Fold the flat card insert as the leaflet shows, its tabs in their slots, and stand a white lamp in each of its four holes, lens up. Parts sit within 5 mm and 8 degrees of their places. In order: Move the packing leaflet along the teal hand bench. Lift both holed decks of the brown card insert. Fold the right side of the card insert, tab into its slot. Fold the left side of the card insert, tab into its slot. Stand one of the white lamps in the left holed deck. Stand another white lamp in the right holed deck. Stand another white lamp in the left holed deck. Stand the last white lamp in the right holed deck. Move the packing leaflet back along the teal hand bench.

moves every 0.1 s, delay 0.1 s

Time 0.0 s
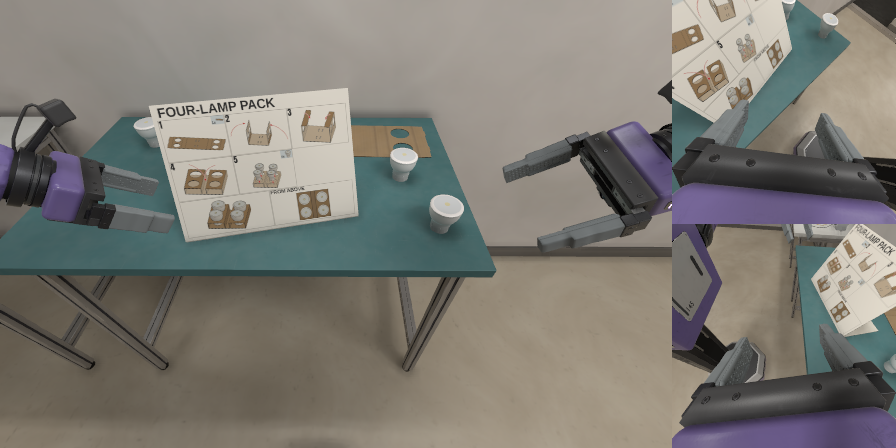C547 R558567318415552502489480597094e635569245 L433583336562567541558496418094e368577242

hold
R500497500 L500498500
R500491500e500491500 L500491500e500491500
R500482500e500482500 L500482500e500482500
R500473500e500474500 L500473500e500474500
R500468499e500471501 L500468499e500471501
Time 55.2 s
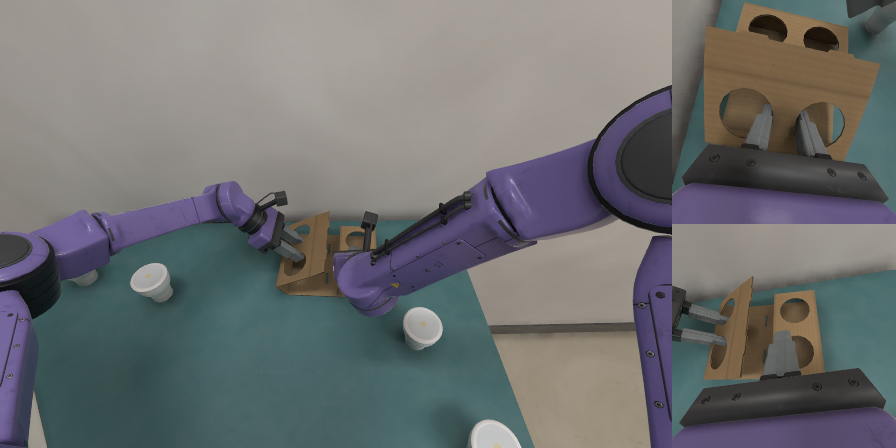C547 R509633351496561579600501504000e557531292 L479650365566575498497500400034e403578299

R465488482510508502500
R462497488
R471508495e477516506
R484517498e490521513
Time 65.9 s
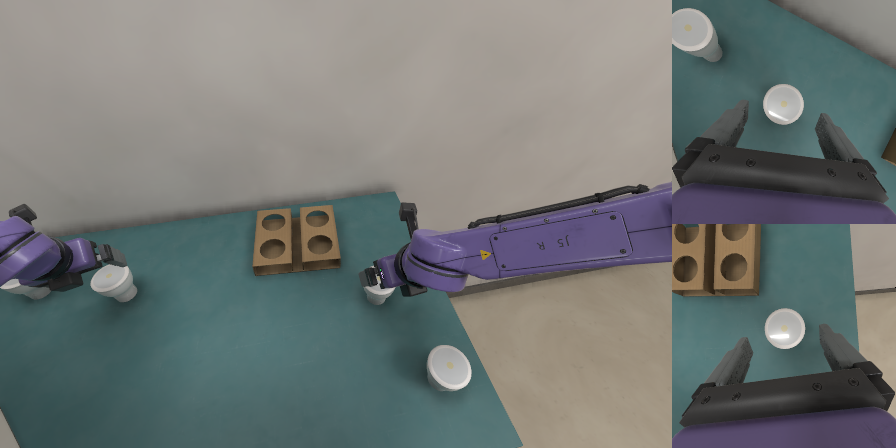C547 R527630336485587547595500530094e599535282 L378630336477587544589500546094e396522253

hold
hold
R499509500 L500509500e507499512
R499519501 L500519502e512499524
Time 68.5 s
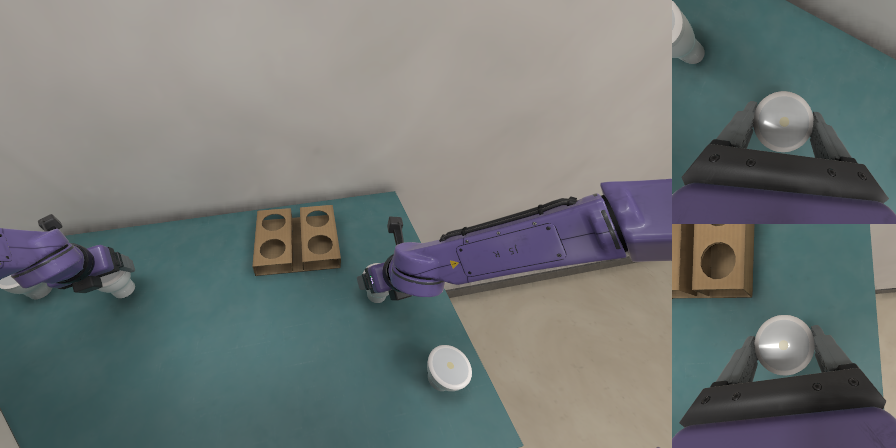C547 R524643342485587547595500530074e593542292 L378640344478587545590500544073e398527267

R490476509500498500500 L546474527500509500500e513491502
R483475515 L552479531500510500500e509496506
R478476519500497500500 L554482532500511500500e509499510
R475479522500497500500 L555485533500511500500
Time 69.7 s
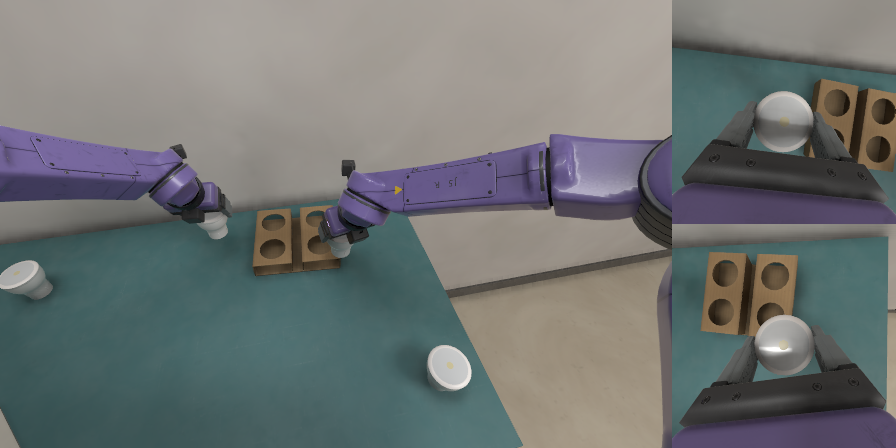C547 R500627364481587546592500539074e576543299 L433626377495587549600501509073e413531285

R472504526501497500500 L557502533501510499500
R476509521 L554507532501510499500
R481513517500498500500 L550511529501509500500
R488515511 L539516523501508500500
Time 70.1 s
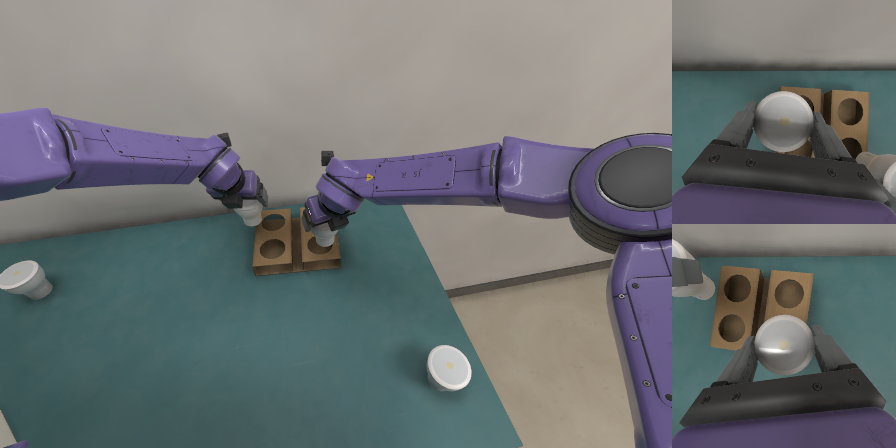C547 R492629371480587545591500541074e567549302 L451628388501587549600500498073e421538294

R493514507501498500500 L527519515501506500500
R497510502 L514514508
R499505500
hold
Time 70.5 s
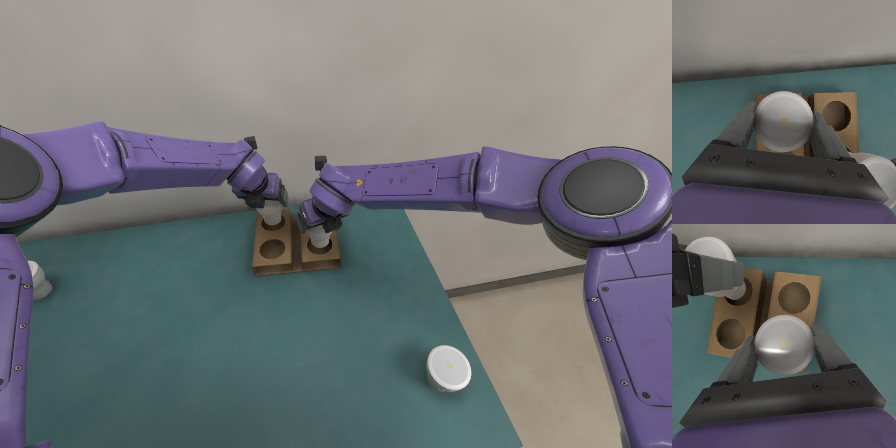C547 R490633373479587545590500543074e565553304 L458633392504587550600500493073e425544299

hold
L499500500
R500501500 L499502500
R500509500 L499510500
R499519499 L499519499
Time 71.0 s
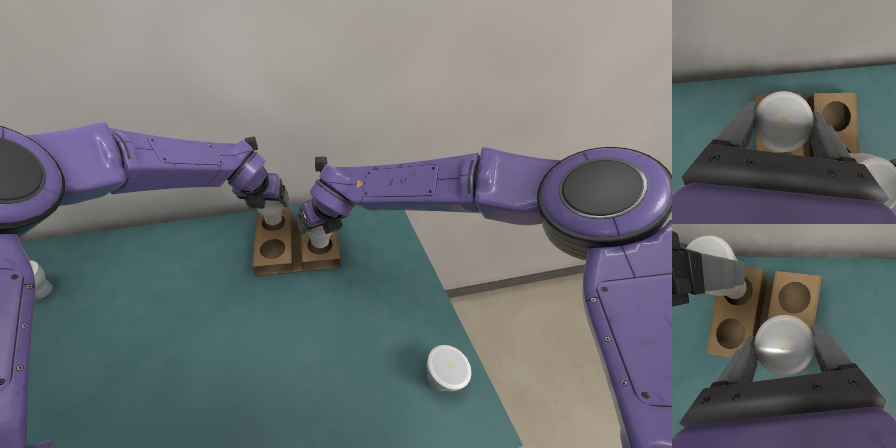C547 R490634373479587545590499543074e565553304 L458634392504587550600500493073e425544299

R499525498 L500525499
R499526499 L500526500
R500522499 L500522500
R500517499 L500517499
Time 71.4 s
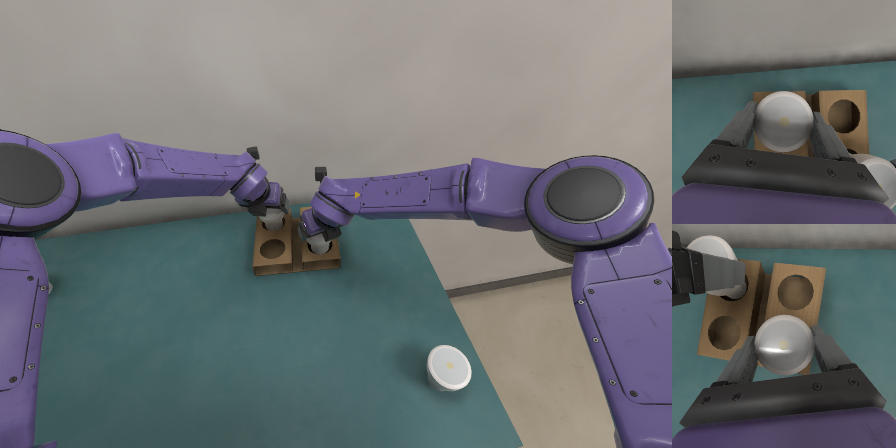C547 R490642373479587545590499543074e563557305 L458642392504587550600500493073e427548301

R500511499 L500511499
R500507499 L500507499
hold
R501502500
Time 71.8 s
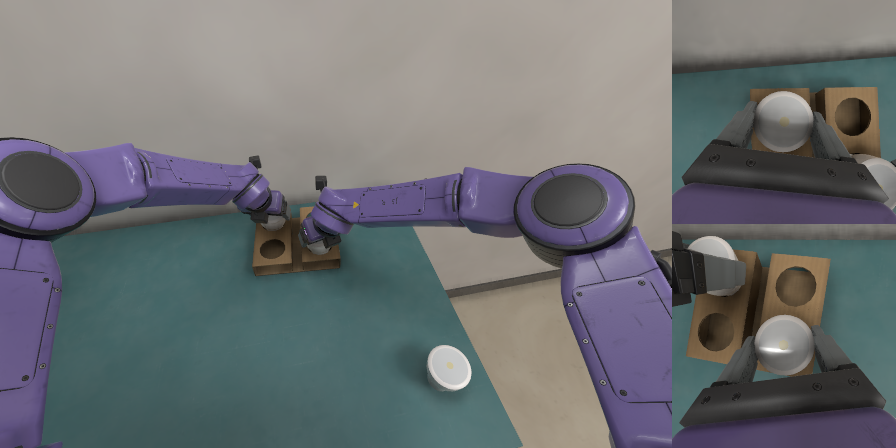C547 R490645373479587545590499543074e563559306 L458646392504587550600500493073e427550302

hold
hold
R500501500500500500515 L500500500500501500515
hold
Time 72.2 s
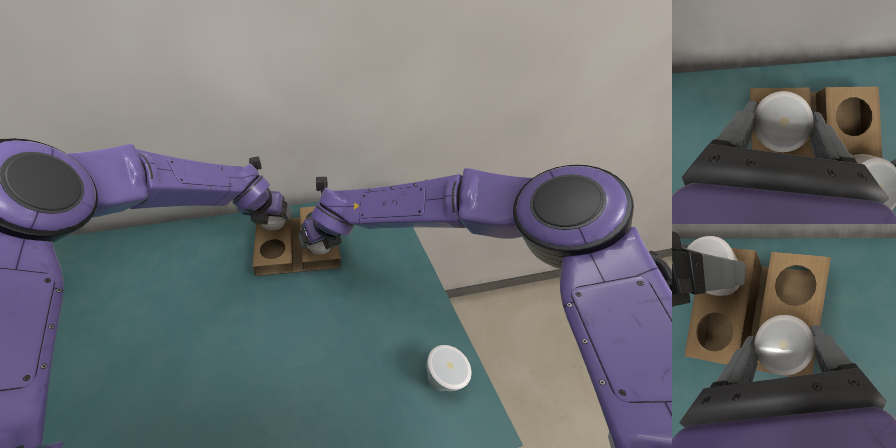C547 R490646373479587545590500543074e563559306 L458646392504587550600500493073e427550302

R500500500
hold
R501494497e500492498 L500496497e503494498
R503485492 L500487492
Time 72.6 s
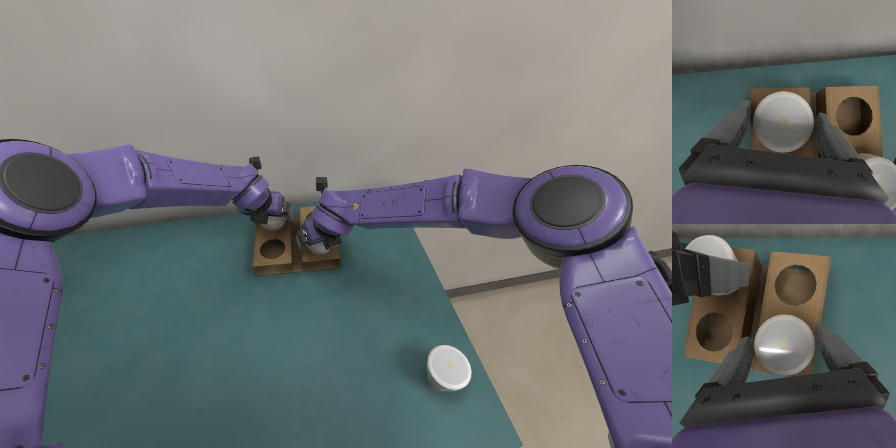C547 R490646373479587545590500543089e563559306 L458646392504587550600500492088e427550302

R507476486500504500500 L494477485500497500500
R511471480500510500500 L485469479500493500500
R515473475500517500500 L471469474500488500500
R517477471501521499500 L459474473500485500500
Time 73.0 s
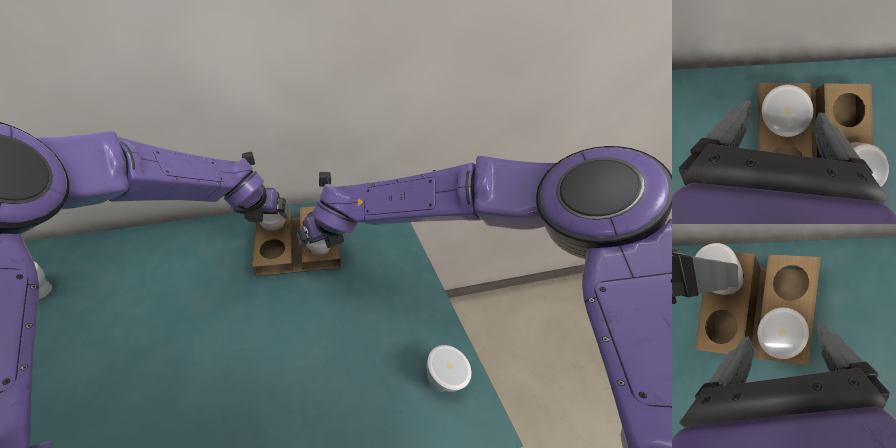C547 R493637367483586547594500535089e565549303 L454637386501586550600500498088e425540297

R519483469501523499500 L449480474500482500500
R520486468501523499500 L444485476499481500500e489474477
R521489467501524499506 L442488477499481500506
R522490467501524499500 L441490477499481500500
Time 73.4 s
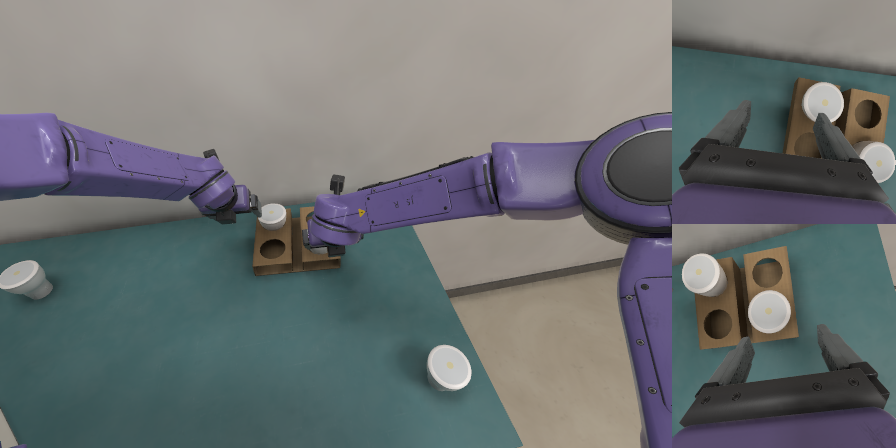C547 R500632356496586551600499509094e566539298 L436631377491586549598499519094e422530289

R522492466501524499500 L441492477499481501500
R522493466500524499500 L440493477500481501500
R521494465500524499500 L440494478500481501500
R522495465500524499500 L440494478500481500500e488491483
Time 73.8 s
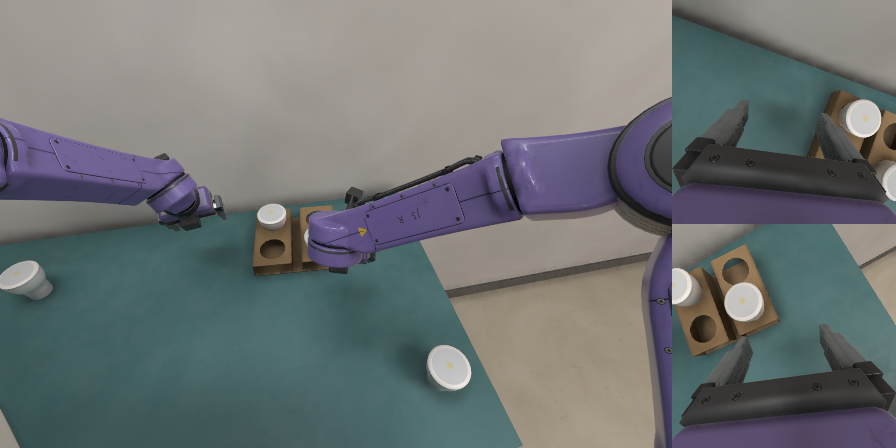C547 R507629345511585551598499481094e565533293 L416629370480586546592499540094e417526282

R523495464501524499500e494485487 L440495478499481500500e488494485
R523496464501524499500e494486488 L440495479499482500500
R523496464501524498500 L440496479499482501500
R523497464500524499500 L440497479500482501500
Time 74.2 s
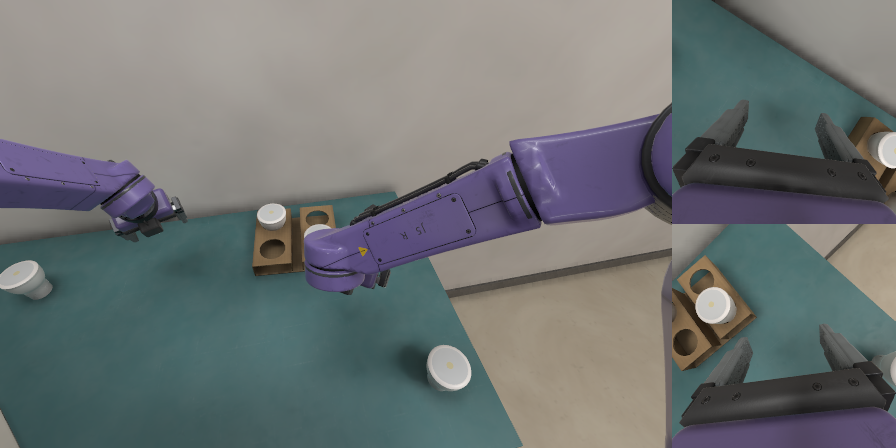C547 R514628335524584548591499458094e564529290 L399627363472587541583499556094e413524278

R523498464500523499500 L440498479500481501500
R523499464500523499500 L441498480500481501500
R524500464501524499500 L441499480500481500500
R524500464501524499500 L441499480500481500500
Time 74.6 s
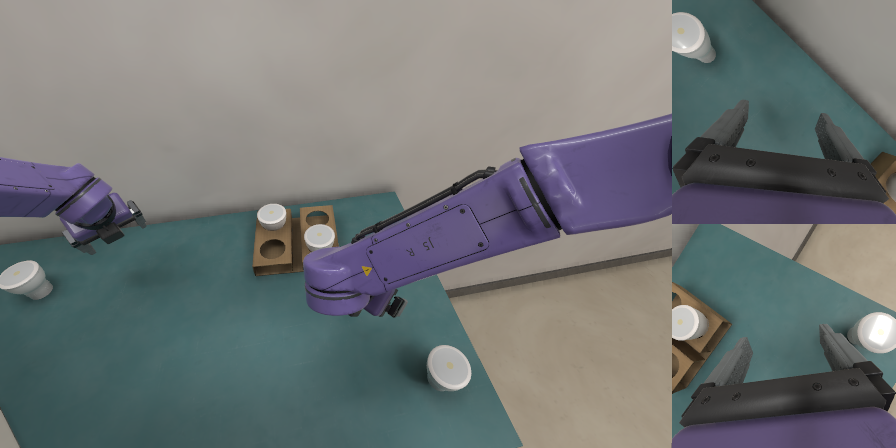C547 R523627321538584540574499433094e564526287 L376626355463587533566500575094e406524273

R523500464501524499500 L440501479500481500500
R523502464500524499500 L440502480500482501500e486509499
R524503464500524499500 L440504481500482501500e487512501
R525505465500524499500e506500499 L441505481500482501500
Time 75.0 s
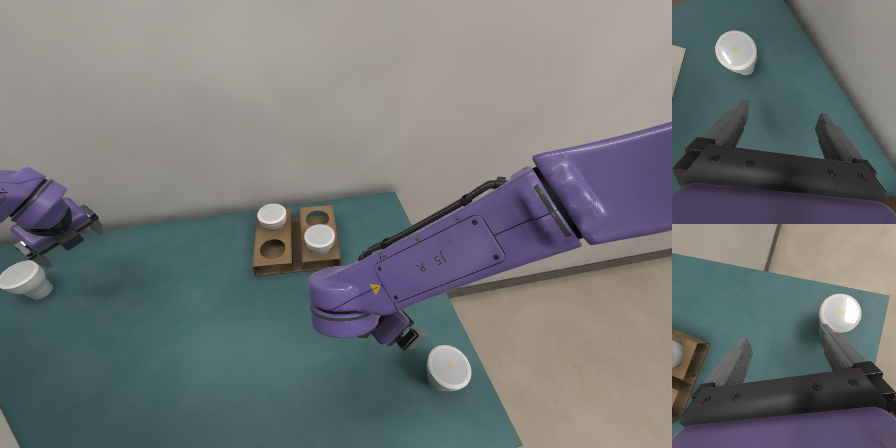C547 R531627309548583529552499415094e566525286 L356627348457587525549500587094e401528272

R525506466500524499500 L443507482500482500500
R526508467501524499500 L446509484500482500500
R525512470501523499500 L452513487500484500500
R524516477501521499500 L463514492500487501500
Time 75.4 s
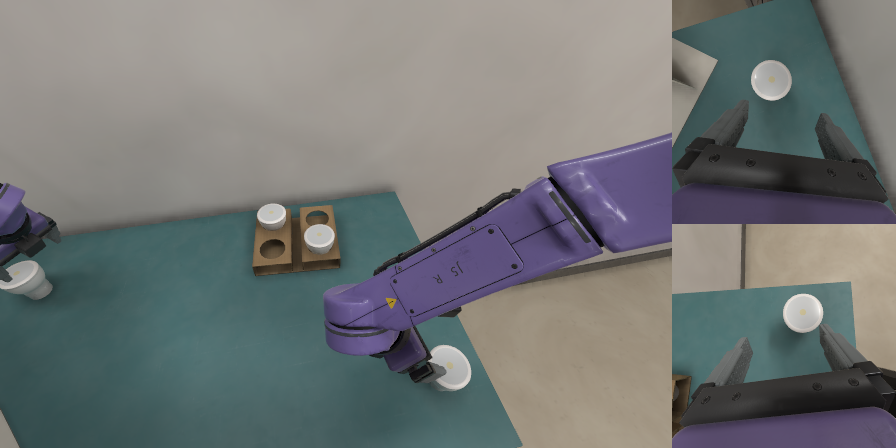C547 R539630298555582516527500404094e569526287 L337630342453587515529499596094e395534273

R519515485500517499500 L476512496500492501500
R512510493 L489507499500496501500
R505504497
hold
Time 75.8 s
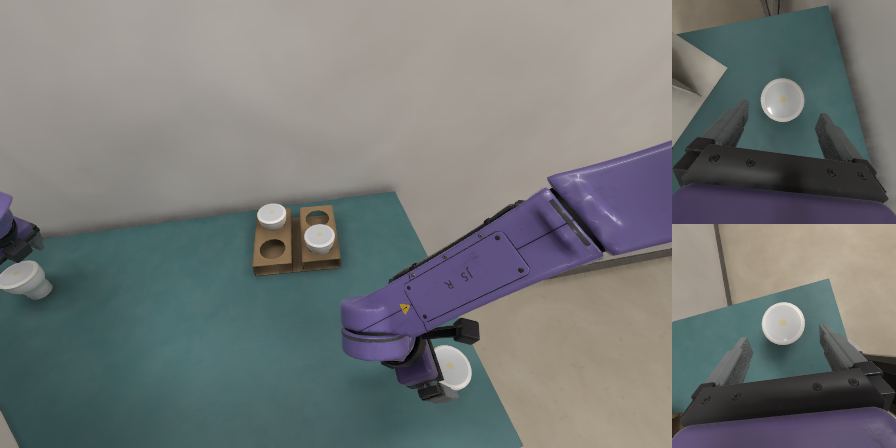C547 R544634294557582507512500401094e571528288 L331633341451587511522500598094e392538274

hold
hold
R508510502 L493511501
R516520504 L487521502
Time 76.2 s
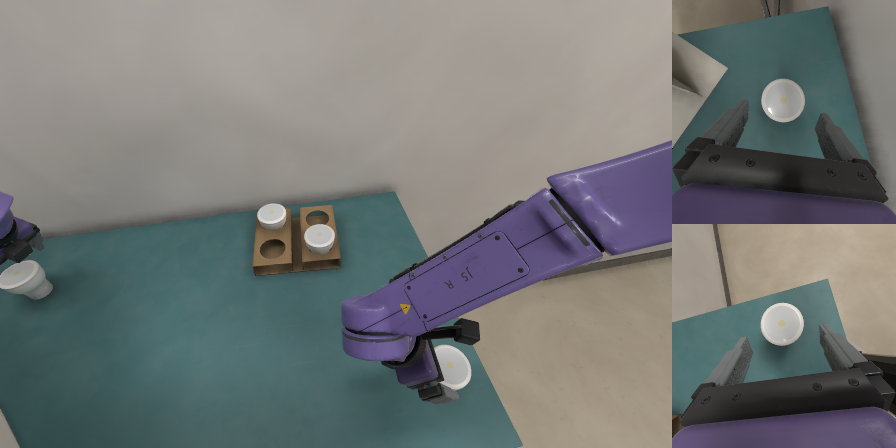C547 R545634294557582507513500401094e571528289 L330634341451586511522500597094e392539275

R522527504 L482529502
R520527504 L483528503
R516522503 L486524503
R512517501 L490518502
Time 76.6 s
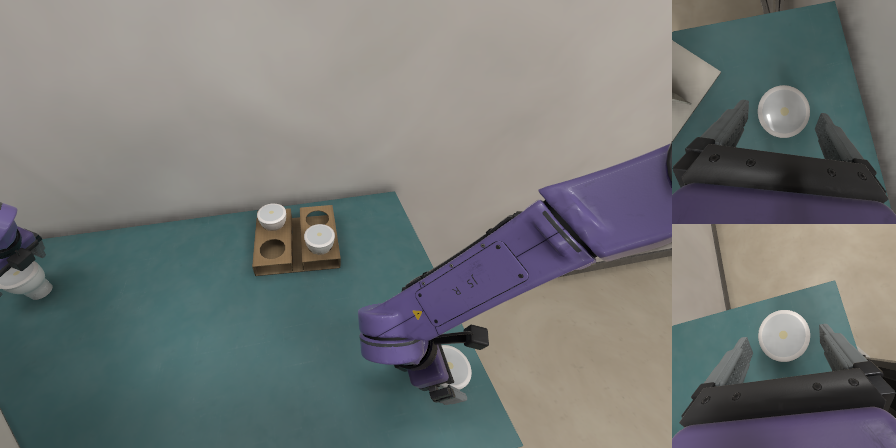C547 R551642295557582507512500401094e573532291 L325642342451587511522500598094e389545277

R509511500 L493511501
R506507500 L496506501
L498503501
hold
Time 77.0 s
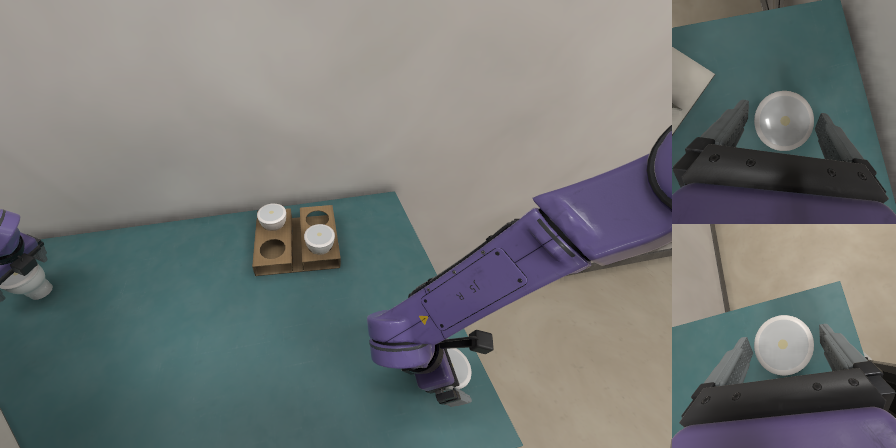C547 R554646296557582507513500401094e573534293 L323646342451587511522500598094e388550279

R500500500
R500500500500500500466 L500500499500500500466
hold
hold
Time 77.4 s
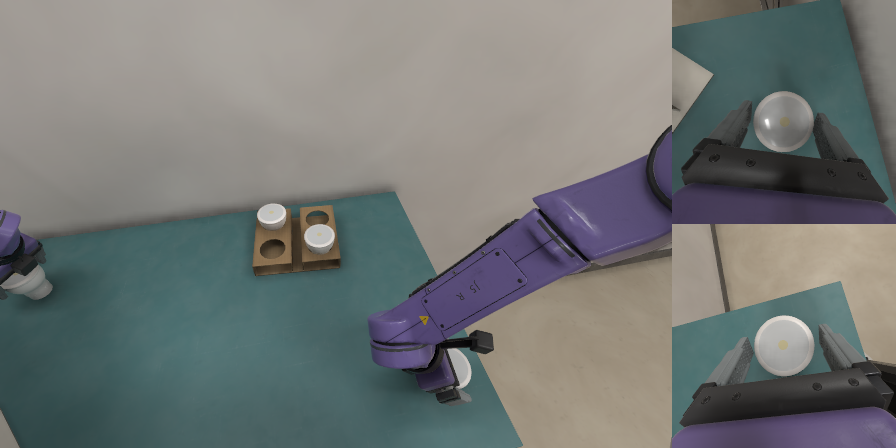C547 R554646296557582507513500401073e573534294 L323647342451587511522500597074e388551279

L500500500
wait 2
R500493500 L500493500
R499484502500498500500 L503485501500501500500
R494474512500491500500e502480483 L513476503500506500500
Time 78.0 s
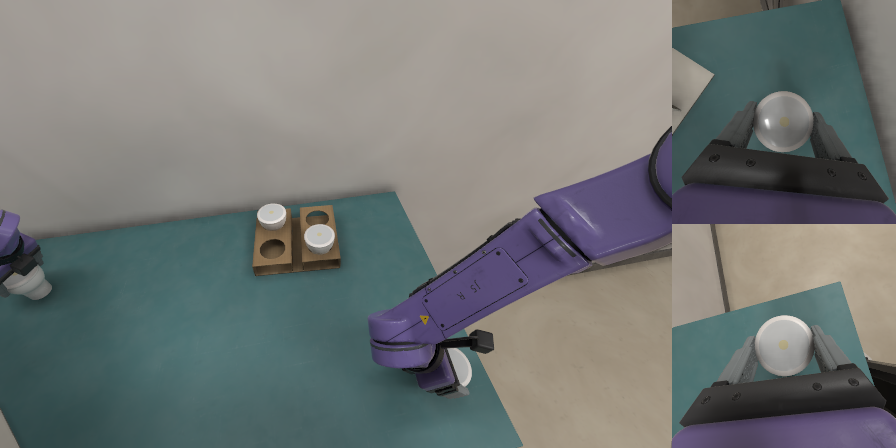C547 R554644296557582508513500401073e574533292 L323645342451587511522500597073e388550278

R487469522500485500500e498477481 L527472505500511500500e510470491
R480469533500480500500e493479482 L542473508500516500500
R476472540500478500500 L553477511500518500500
R474476545500477500500 L559482513499519500500
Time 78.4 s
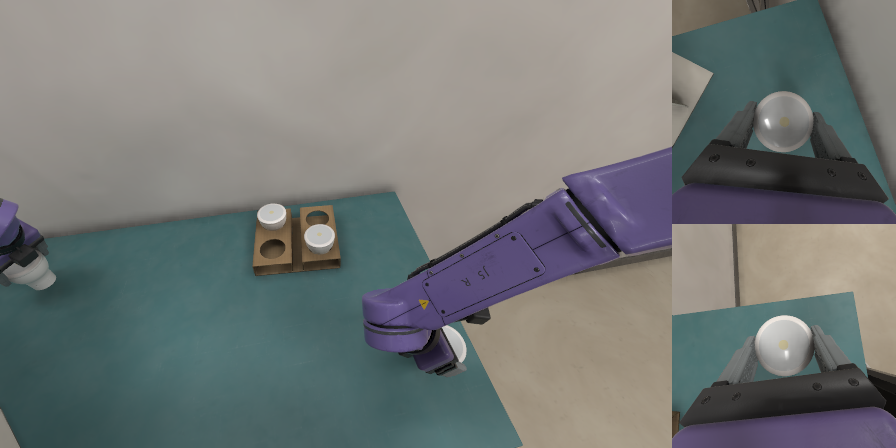C547 R548634306554582518533500405073e573526287 L334636345453586519537500593073e392539275

R472478547500476500500 L562485513499519500500
R471480548501476500500 L563487513499519500500
R470482548501476500500 L564488512500520499500
R470483548501476500500 L564490512500520499500e519480496
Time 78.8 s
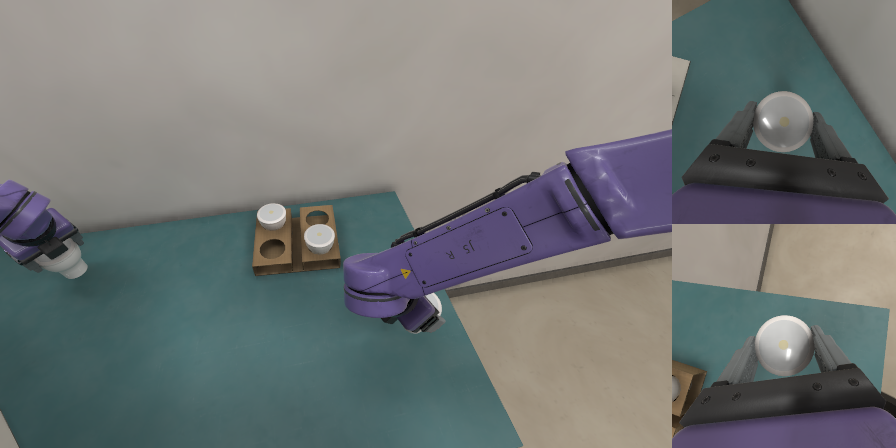C547 R539628319548582531554499416073e571524285 L353632349457586527555501584073e397532273

R470485548500476500500 L564491512500520499500
R469486548500476501500 L565493513500520499500
R469488549500476501500 L565493513500520500500
R469488549501476501500e494507507 L565494512500520500500
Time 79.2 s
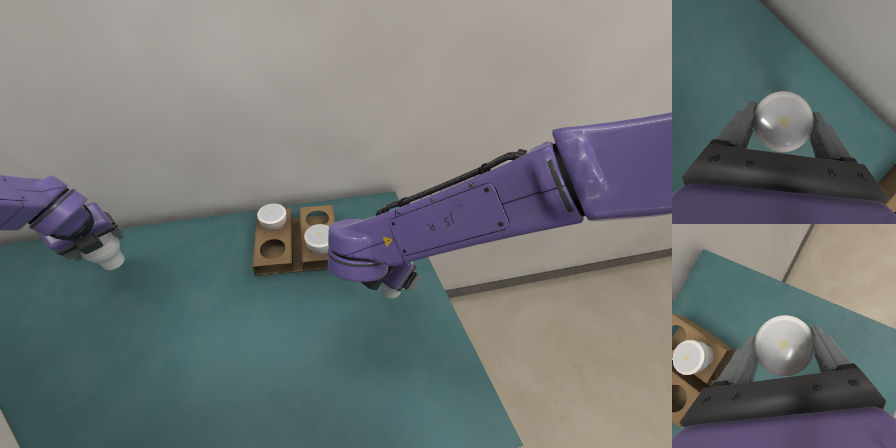C547 R529623336538582543576499434073e568525286 L374629353466587536573500569073e403525272

R469489548501477500500 L564494512500520500500
R468491548501477500500 L564495512500520499500
R468492548501476501500 L564495512500520499500e514495504
R468494548501476501500 L565497512500519499500e515496506
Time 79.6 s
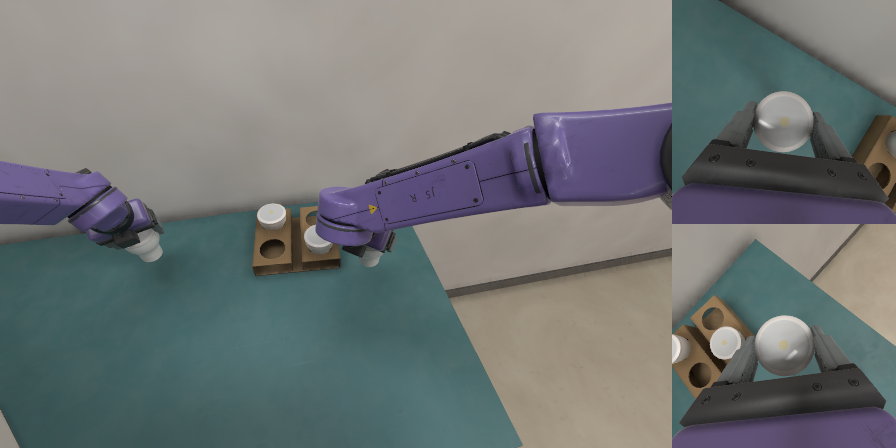C547 R517619354523582552592499460073e565529290 L399627358476586544588500547073e410522273

R468495548500476501500 L566497511500519500500e515497508
R468497548500476501500 L566498511500520500500e512500509
R467499548500476501500 L565499511500520500500e511502510
R467502548501476501500 L564501511500520499500e511504512
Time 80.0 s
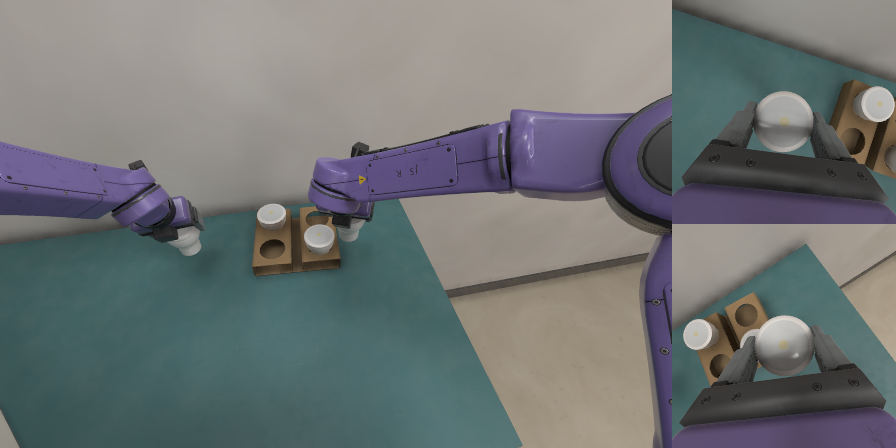C547 R507618368510582556599499484073e564534294 L418626362485586548596501529073e414521275

R467505547501476501500 L565502511500520499500e511506514
R468510546501476501500 L565503511500520499500e512508516
R469515544501477501500 L564505510500520500500
R472523540501477501500 L562508509500519500500
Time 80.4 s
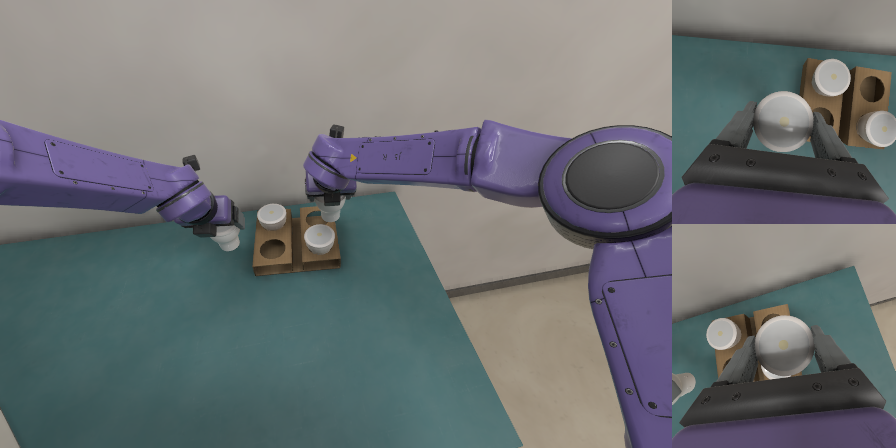C547 R494620386492582556599499515073e559549302 L443627366498587550600500503073e420524281

R475530535501478501500 L556511509500518499500
R482534524501480501500 L545515507500515499500
R489532514501484501500 L531516505500512499500
R495522505501490501500 L517512502
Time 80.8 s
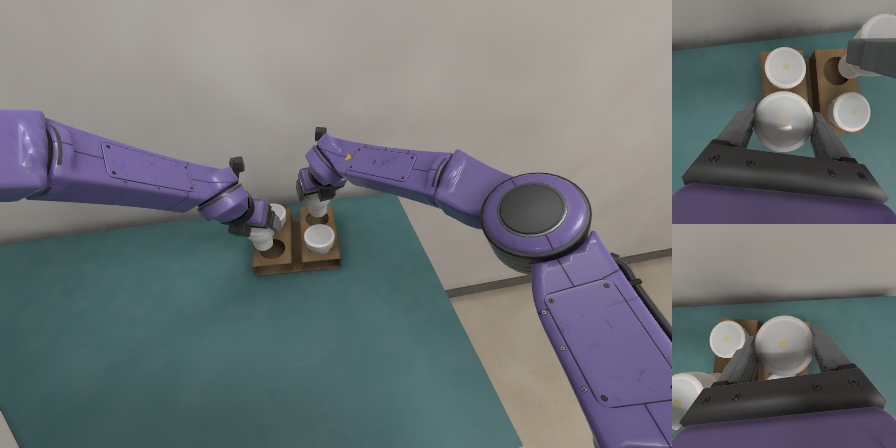C547 R487630395478582553592500539073e554564306 L459632369508587549599500484073e423528287

R499511501 L508506500
R500503499500499500500
hold
hold
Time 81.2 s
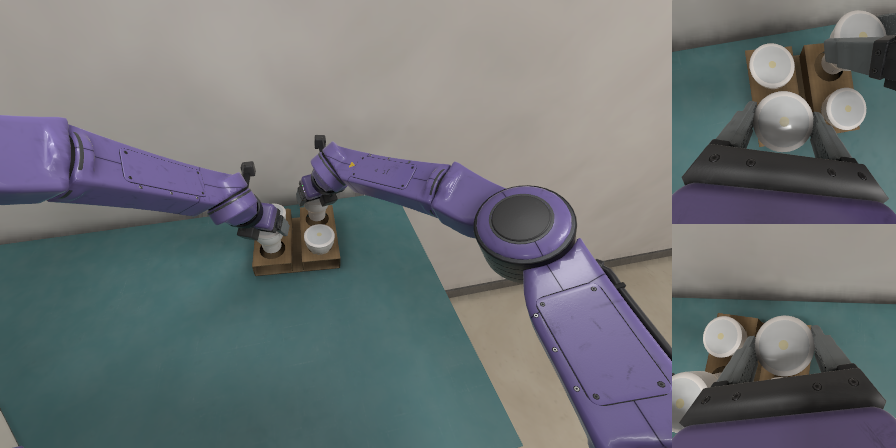C547 R487633396476582552591500542073e554567307 L461633369509587549598500481073e424530289

R500510500 L499510500
R500519500 L499519500
R500526499 L500526499e519506510
R500526500 L500525500
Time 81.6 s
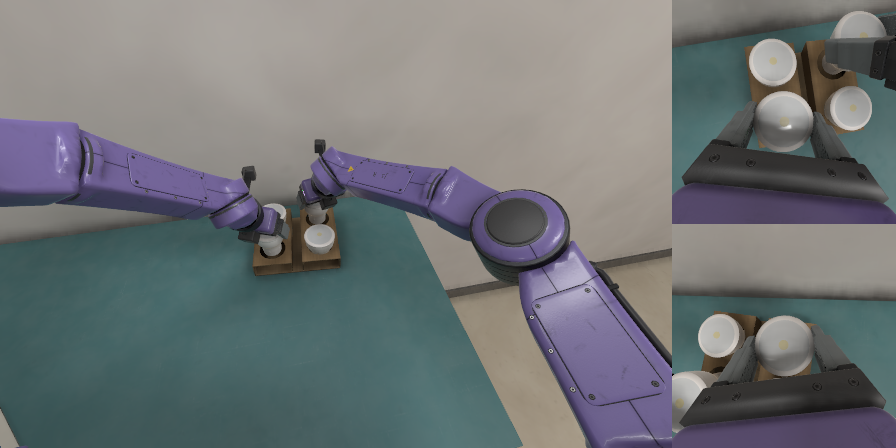C547 R487637396476582552591500542073e554568307 L461637369509587549598500482073e425530290

R500522499 L500521499
R500517499 L500517499
R500511499 L500511499
R500507499 L499508499
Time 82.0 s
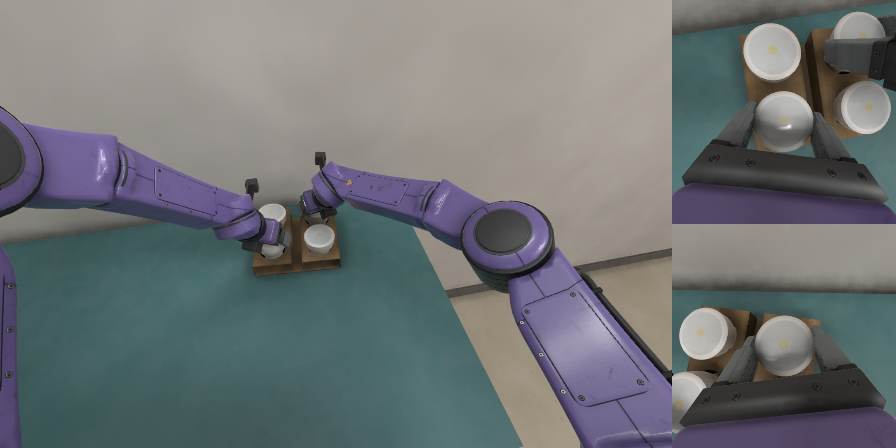C547 R487644396476582552591500542073e553573307 L461645369509587549598500481073e431533293

R500504500
L500501500
hold
hold
hold
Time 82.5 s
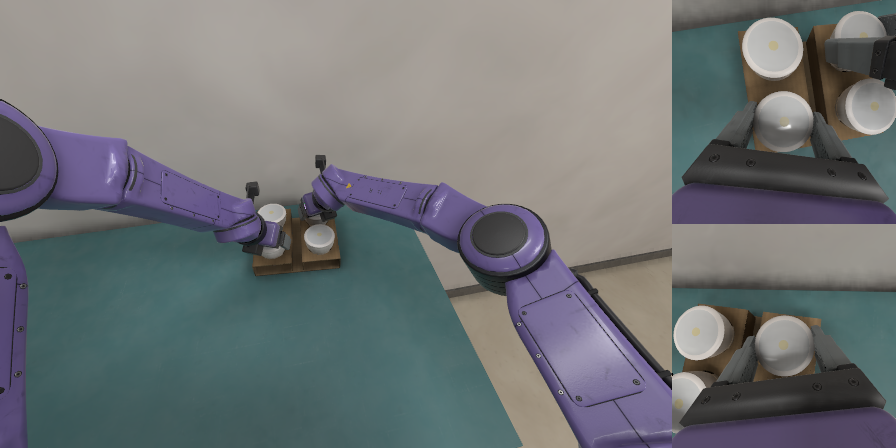C547 R487646396476582552591500542073e552574307 L461646369509587549598500482073e433533294

R500500500500500500516 L500500500500500500515
hold
hold
hold
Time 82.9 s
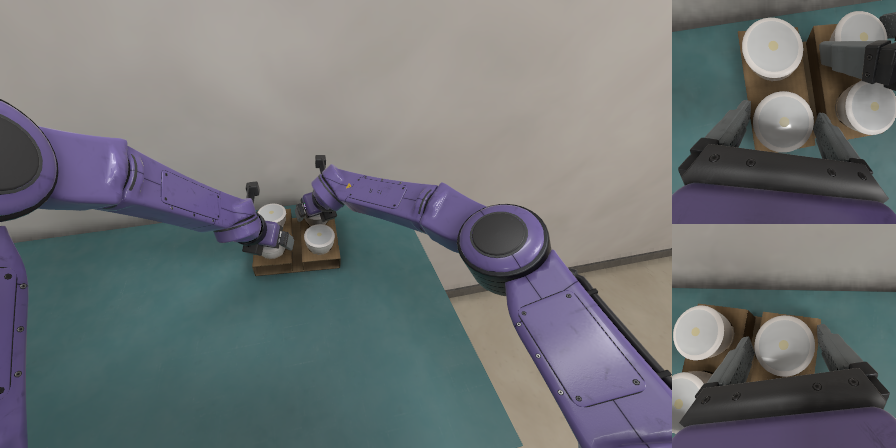C547 R487646396476582552591500542089e552574307 L461646369509587549598500482088e433533294

R501496497 L500495497
R503488492 L499488493
R508477486 L496476487
R514466481 L491465482
R523459480 L484458479
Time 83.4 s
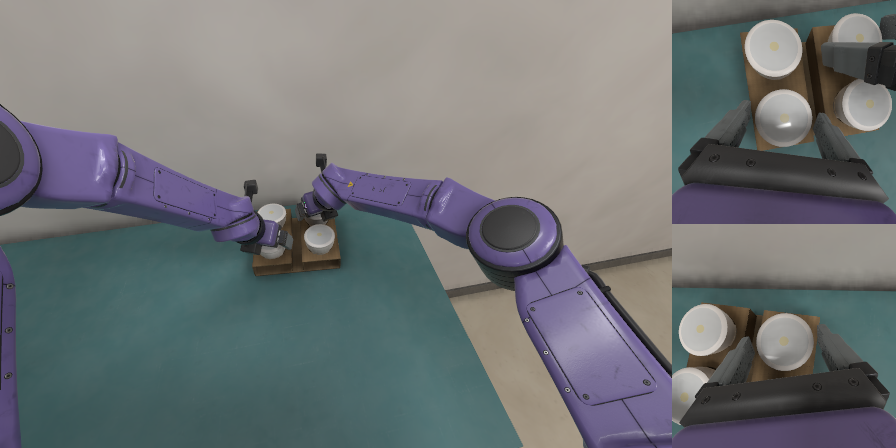C547 R487643393476582552591500542089e555570307 L460643367509587549598500481088e431531291

R530456482 L476455478
R535457487 L469457481500500500500
R537460491e537469487 L466459484
R535465493e533475487 L468465487
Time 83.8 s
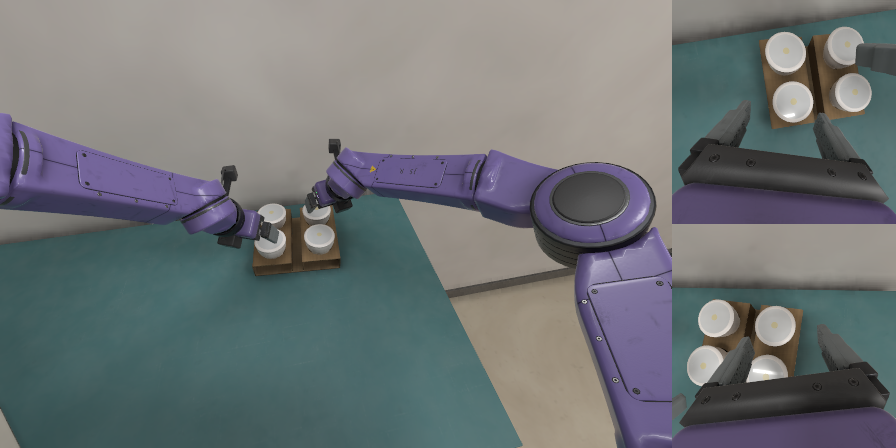C547 R496629388476581553591500542089e568557305 L454628361509586550598500482088e418523280

R531472495e527481488 L473472489
R522481497 L480481492
R513490499 L489490496
hold
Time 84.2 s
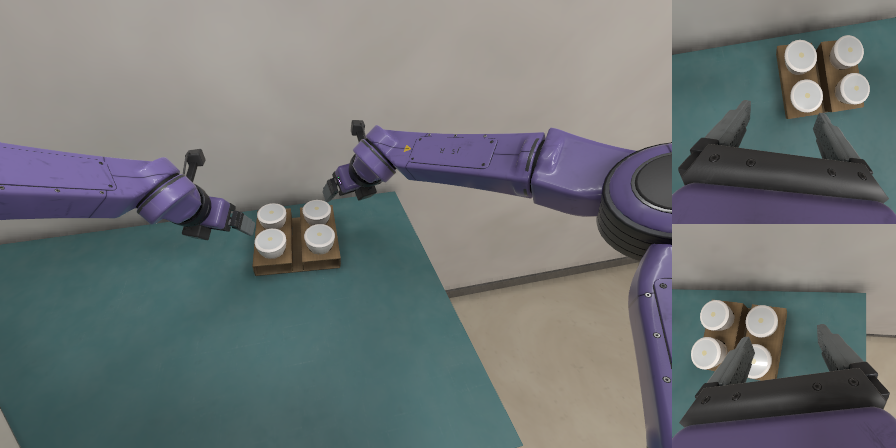C547 R508618386476582552591500542089e579549301 L443617356510586549598500481088e405522268

R501499501
hold
hold
L500500499 B496500500
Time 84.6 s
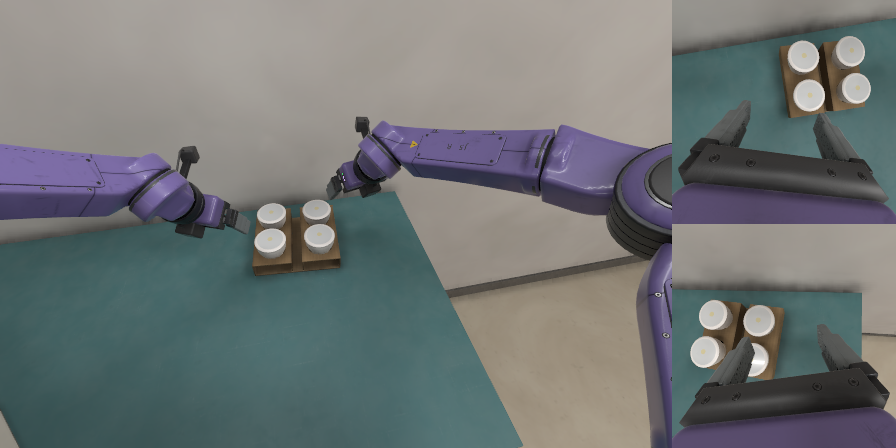C547 R508617386476582552591500542089e579549300 L443616356509587549598500481088e405522267

B485500500
B474500501
B472500504
B481500506
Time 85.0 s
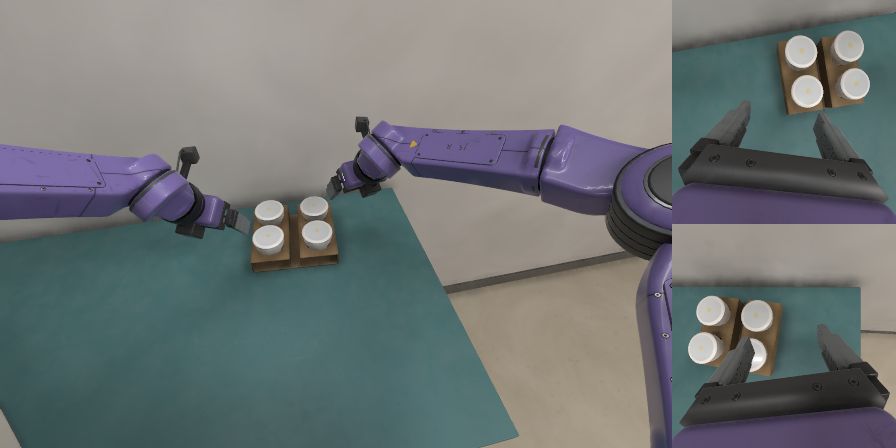C547 R508618386476582552591500542089e578549298 L443617355509587549598500482088e404522265

L499499499
hold
hold
hold
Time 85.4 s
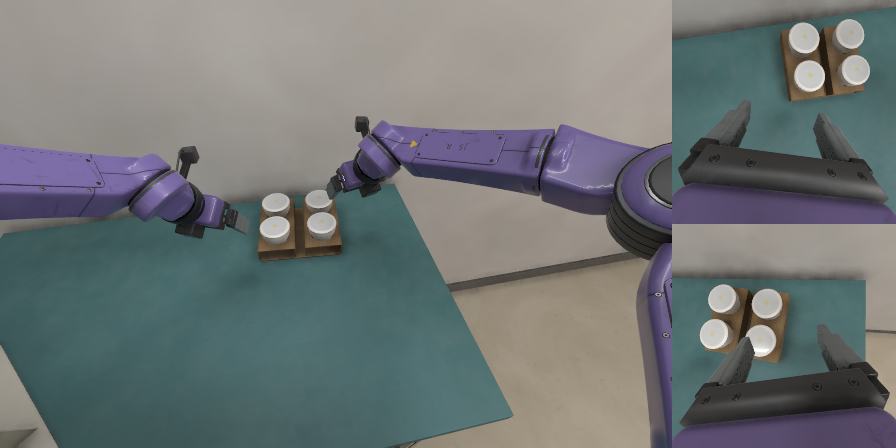C547 R508617386476582552591500542089e579549300 L443617356509587549598500482088e405522267

hold
hold
hold
hold
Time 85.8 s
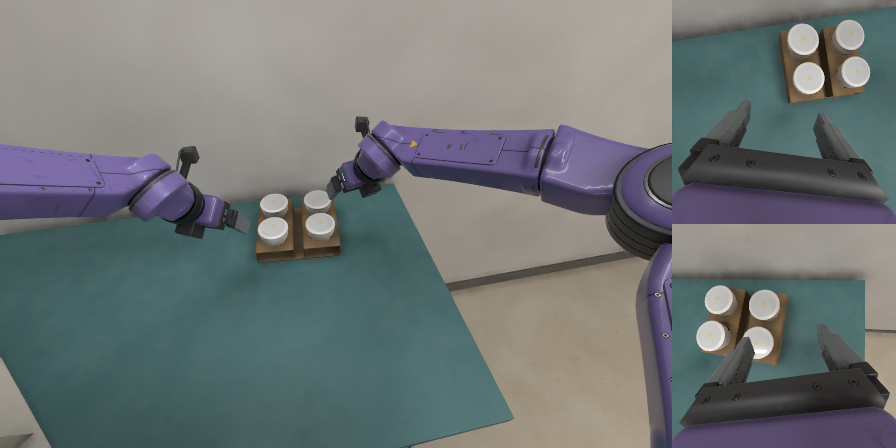C547 R508617386476582552591500542089e579549302 L443616356509586549598500482088e404522269

hold
hold
hold
hold
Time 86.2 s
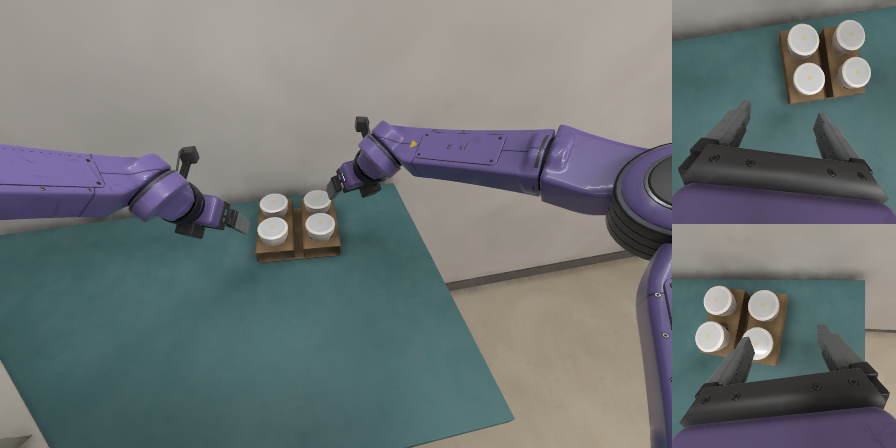C547 R508617386476582552591500542089e579549300 L443617356509587549598500482088e405522267

L477503500497495504472
L454507501494490508500
L435508500491486511500
L430507496489485511500
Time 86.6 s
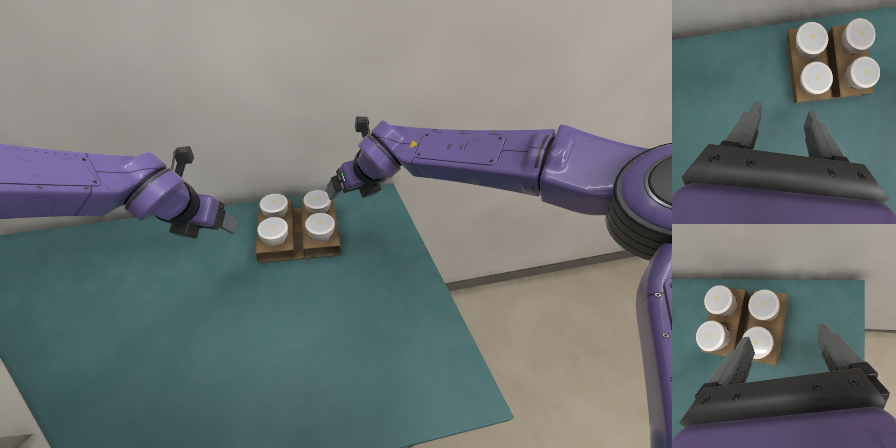C547 R508617386476582552591500542089e578549300 L434618356502589546599504488060e403522267

L430504491489485511500e499499498
L430502487488485511500e501498498
L432498484488485510500e503497498
L433496481487484510500
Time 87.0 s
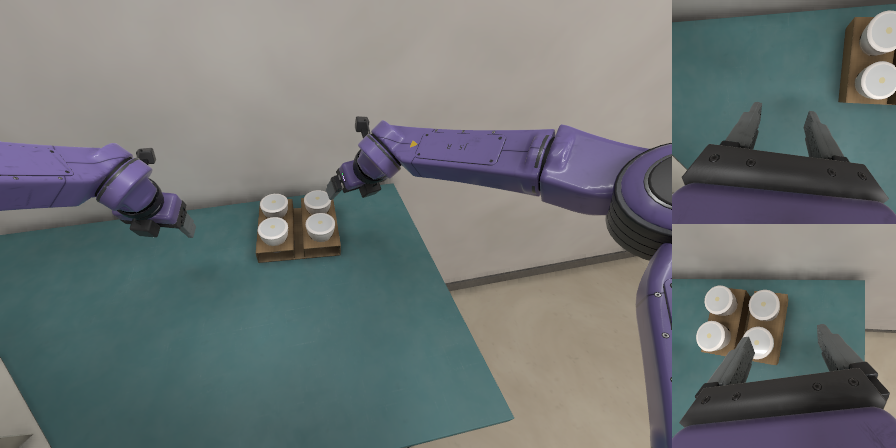C547 R508617386476582552591500542089e579549301 L411619353484593533599516504060e403522266

L434493477487484509500
L435491473487484509500
L437488470487484508500
L439485467486483507500
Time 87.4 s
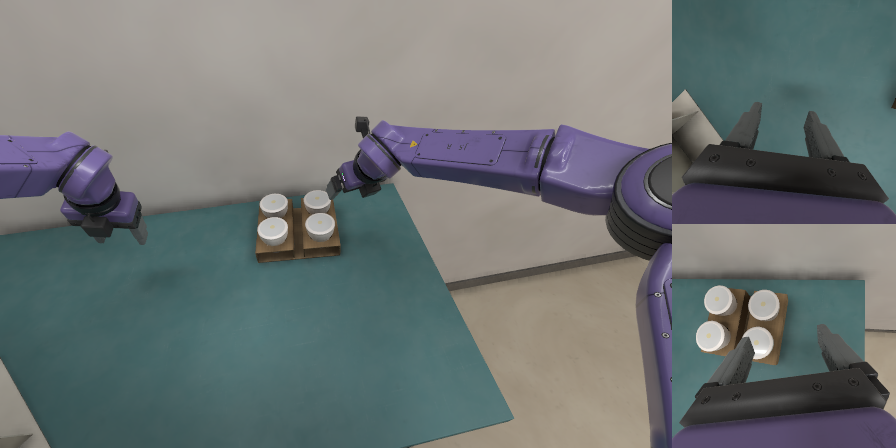C547 R508617386476582552591500542089e579549301 L389617345470594515595527518060e403522265

L442482464486483506500
L445480462486482505500
L447479460486482504500e505497500
L450477457486482503500
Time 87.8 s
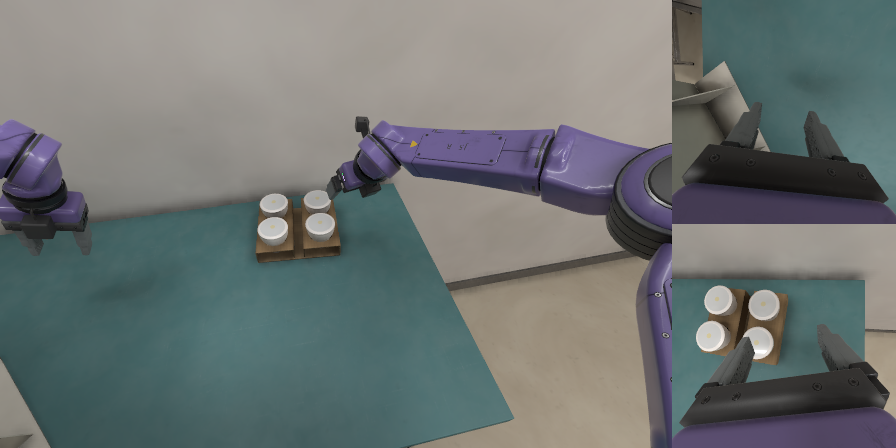C547 R508617386476582552591500542089e579549301 L369611333464593493588536532060e402521263

L453475455486481502500
L456474454486481501500
L460474453487480501500
L463474452488480500500
